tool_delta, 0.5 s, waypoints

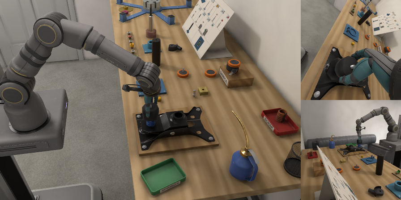R -5 693 779, -5 98 -20, 26 20 94, 57, tips 13 5 104, 20 74 105, 5 75 105. Base. Camera 817, -1 64 77, 100 1 0

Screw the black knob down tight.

R500500500500531645485t501518499i499491500m501493499 B500500500
